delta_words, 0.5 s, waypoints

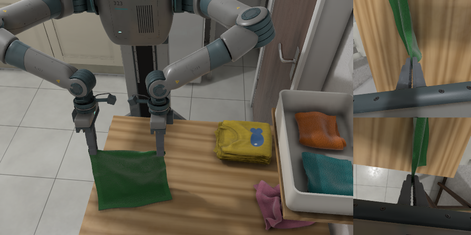R -295 984 757, 0 97 -24, -3 -24 -97, 6. L -65 986 750, -1 97 -24, 2 24 97, 4. Base. Camera 1184, -1 74 68, 100 1 0

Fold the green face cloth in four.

R left 32 down 18 away 36 tipnear 6 cw 3 tipleft 1 open 1 L left 32 down 18 away 27 tipnear 6 cw 3 close 3 B500500500
